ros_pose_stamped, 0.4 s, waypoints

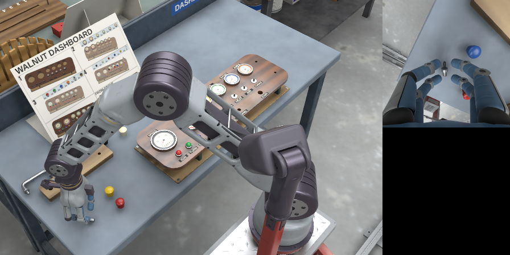R 714 340 44, 0 -1 -100, 60 -80 1, 19, tips 18 -17 146, 18 17 147, -18 18 146, -18 -18 146. Base. Camera 0 626 1184, 46 -48 -74, -72 -69 0
pose: {position: {x: 0.7143, y: 0.3405, z: 0.0439}, orientation: {x: 0.950, y: 0.314, z: -0.003, w: 0.004}}
gripper: {position: 0.0187}
thumb: {thumb_x: 0.0183, thumb_y: -0.0173, thumb_z: 0.1465}
index: {index_x: 0.0184, index_y: 0.0173, index_z: 0.1466}
middle: {middle_x: -0.0184, middle_y: 0.0176, middle_z: 0.1462}
ring: {ring_x: -0.0184, ring_y: -0.0177, ring_z: 0.1464}
base: {forward: 0.0000, left: 0.0000, turn_left: 0.000}

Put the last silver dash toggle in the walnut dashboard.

pose: {position: {x: 0.7190, y: 0.3482, z: 0.0159}, orientation: {x: 0.952, y: 0.306, z: -0.002, w: 0.004}}
gripper: {position: 0.0183}
thumb: {thumb_x: 0.0183, thumb_y: -0.0166, thumb_z: 0.1464}
index: {index_x: 0.0184, index_y: 0.0174, index_z: 0.1465}
middle: {middle_x: -0.0184, middle_y: 0.0181, middle_z: 0.1461}
ring: {ring_x: -0.0184, ring_y: -0.0184, ring_z: 0.1465}
base: {forward: 0.0000, left: -0.0001, turn_left: 0.000}
